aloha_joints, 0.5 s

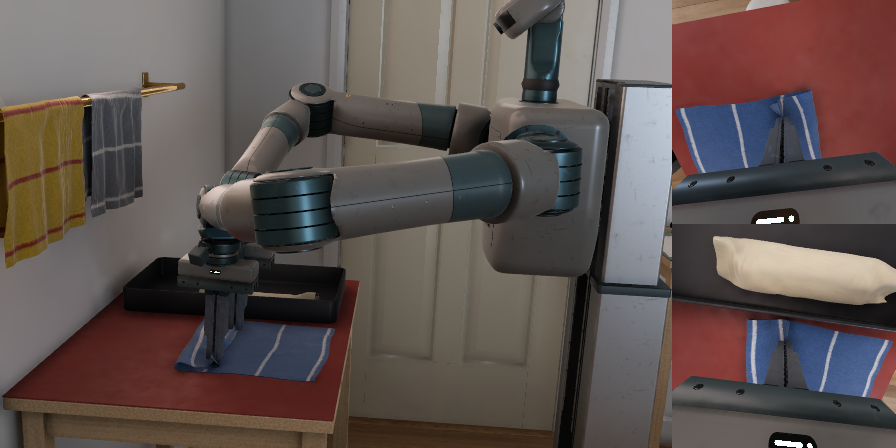R joints 98 4 -115 88 97 -66 -9, 596 62 17, 4 0 -100, -100 0 -4, 2. L joints 88 41 -100 106 83 -79 -24, 597 211 18, 4 0 -100, 100 -1 4, 3. Torso joints 625. Base. Camera 275 1408 539, 10 -97 -23, -99 -11 3
[1.538, 0.714, -1.747, 1.847, 1.445, -1.371, -0.427, 0.02, 1.711, 0.072, -1.999, 1.539, 1.690, -1.155, -0.151, 0.02, 0.625, 0.000, 0.000, 0.000]

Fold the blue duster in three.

[1.553, 0.712, -1.737, 1.835, 1.477, -1.390, -0.443, 0.04, 1.729, 0.076, -1.996, 1.534, 1.719, -1.157, -0.172, 0.04, 0.626, 0.000, 0.000, 0.000]
